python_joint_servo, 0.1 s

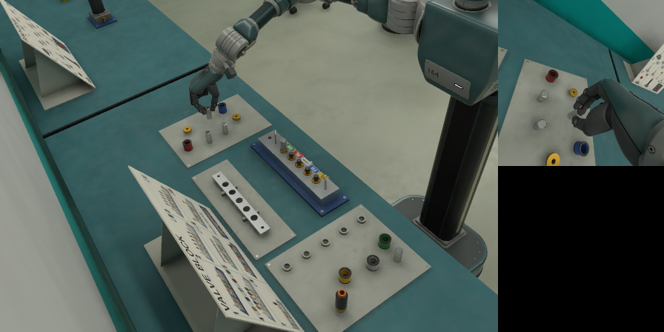R joints 88 81 -98 96 -120 53 -129, 545 -472 874, 0 0 -100, 91 -42 0, 10, tips 15 32 124, 24 59 125, 7 57 125, -10 41 60, -22 40 54. Torso joints 633. Base. Camera 957 577 1733, -31 -63 -71, -84 54 -11
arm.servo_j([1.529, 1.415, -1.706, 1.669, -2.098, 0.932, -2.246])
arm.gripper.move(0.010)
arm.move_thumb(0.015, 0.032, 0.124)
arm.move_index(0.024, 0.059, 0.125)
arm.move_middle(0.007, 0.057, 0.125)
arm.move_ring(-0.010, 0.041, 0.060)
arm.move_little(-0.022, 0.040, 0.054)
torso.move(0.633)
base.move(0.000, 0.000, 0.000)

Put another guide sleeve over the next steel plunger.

arm.servo_j([1.548, 1.424, -1.689, 1.682, -2.072, 0.957, -2.283])
arm.gripper.move(0.000)
arm.move_thumb(0.015, 0.037, 0.123)
arm.move_index(0.023, 0.056, 0.124)
arm.move_middle(0.007, 0.054, 0.124)
arm.move_ring(-0.010, 0.040, 0.060)
arm.move_little(-0.021, 0.040, 0.054)
